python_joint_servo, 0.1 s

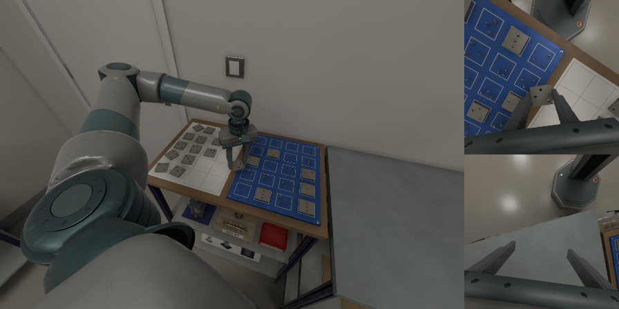R joints -31 135 29 114 123 -68 40, 519 -344 251, 0 0 -100, 0 100 0, 128. L joints 94 69 -103 125 -94 82 -59, 470 370 61, 0 1 -100, -90 43 1, 50. Torso joints 731. Base. Head 44 44. Camera 114 57 579, 51 49 -70, 69 -72 0
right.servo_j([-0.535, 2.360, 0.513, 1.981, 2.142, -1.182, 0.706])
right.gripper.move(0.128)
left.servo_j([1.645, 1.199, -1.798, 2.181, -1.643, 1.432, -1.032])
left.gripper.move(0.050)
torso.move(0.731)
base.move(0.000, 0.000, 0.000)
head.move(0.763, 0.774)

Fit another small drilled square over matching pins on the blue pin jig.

right.servo_j([-0.530, 2.359, 0.514, 1.981, 2.146, -1.186, 0.705])
left.servo_j([1.630, 1.097, -1.804, 2.163, -1.653, 1.403, -0.719])
left.gripper.move(0.040)
torso.move(0.728)
